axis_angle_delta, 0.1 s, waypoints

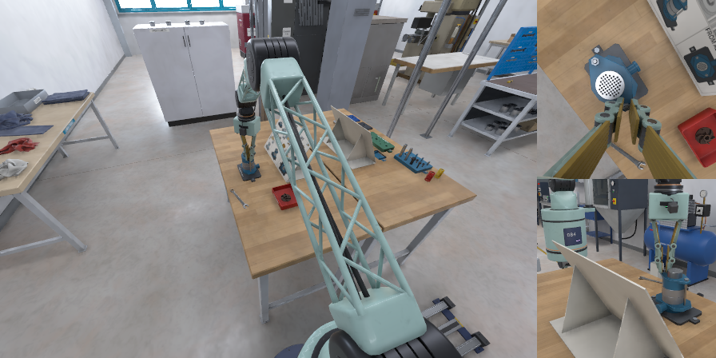R 1030 -48 152, -1 0 -100, -66 -75 0, 12. Camera 59 182 858, 70 -25 -66, -34 -94 0

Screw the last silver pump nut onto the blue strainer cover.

position: 0.0 0.0 -0.1; rotation: 0.00 0.00 -1.00 19.1; gripper: 0.9
